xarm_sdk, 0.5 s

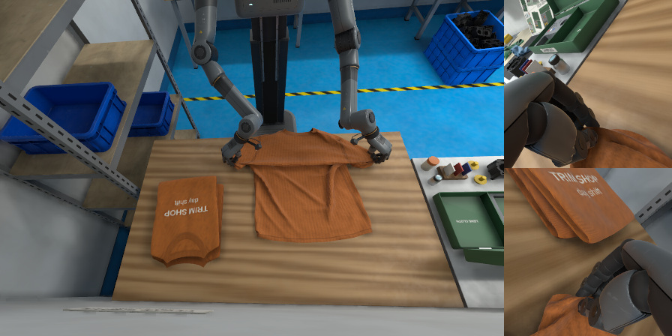R 603 -190 37, 0 -2 -100, 42 -91 2, 0, tips 17 45 121, 24 57 125, 6 55 124, -13 50 121. L 614 450 37, 5 8 -100, -53 -85 -9, 0, tips 17 -46 120, 24 -58 124, 6 -56 123, -13 -51 121. Base. Camera 1143 -27 957, -48 -7 -87, -1 100 -8
right.set_servo_cartesian([603.1, -189.6, 37.1, 179.1, 0.5, 25.1])
right.set_gripper_position(0)
right.move_thumb(16.9, 44.9, 120.8)
right.move_index(24.3, 56.6, 124.8)
right.move_middle(5.6, 55.3, 124.1)
right.move_ring(-12.8, 50.1, 121.0)
left.set_servo_cartesian([614.0, 450.0, 37.2, -174.7, -0.2, -31.9])
left.set_gripper_position(0)
left.move_thumb(16.9, -46.0, 120.0)
left.move_index(24.5, -57.8, 124.2)
left.move_middle(5.6, -55.8, 123.4)
left.move_ring(-13.0, -51.5, 121.1)
base.move(0.0, 0.0, 0.0)

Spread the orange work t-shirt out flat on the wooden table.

right.set_servo_cartesian([615.7, -188.9, 21.8, 177.0, 0.3, 22.0])
right.move_thumb(21.9, 71.4, 105.8)
right.move_index(22.8, 35.6, 114.8)
right.move_middle(5.6, 45.4, 119.1)
right.move_ring(-13.0, 50.7, 121.0)
left.set_servo_cartesian([631.3, 451.5, 21.9, -171.6, 0.0, -29.2])
left.move_thumb(21.5, -70.4, 106.4)
left.move_index(23.0, -37.7, 115.1)
left.move_middle(5.6, -46.4, 118.9)
left.move_ring(-13.0, -52.9, 121.1)
base.move(-0.2, 0.0, 0.0)
